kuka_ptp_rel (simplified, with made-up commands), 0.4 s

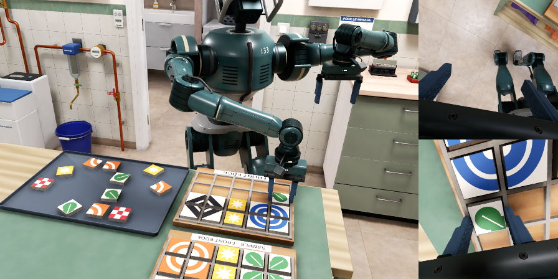R joints 90 11 -104 73 -86 77 90, 512 -20 34, 0 0 -100, -46 -89 0, 50. L joints 117 65 -90 128 -66 102 -126, 319 241 244, 0 1 -100, -22 -98 0, 110. Torso joints 403. Base. Camera 1247 -456 640, -85 25 -46, 26 96 3

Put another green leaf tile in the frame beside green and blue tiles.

R: PTP_REL {A1 1.18, A2 0.34, A3 0.63, A4 0.73, A5 0.73, A6 1.10, A7 0.19}
R: GRIP(62.0)
L: PTP_REL {A1 0.03, A2 0.02, A3 0.01, A4 0.06, A5 0.02, A6 0.00, A7 0.05}
